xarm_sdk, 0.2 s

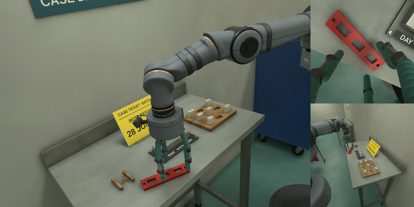R 692 225 42, 0 -1 -100, 35 -93 1, 80. Base. Camera 681 768 529, 5 -90 -43, -99 1 -15
arm.set_servo_cartesian([692.1, 225.1, 41.5, 179.5, 0.5, 20.8])
arm.set_gripper_position(532)
base.move(0.0, 0.0, 0.0)

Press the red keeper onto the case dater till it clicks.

arm.set_servo_cartesian([693.4, 224.7, 23.5, 179.5, 0.0, 20.8])
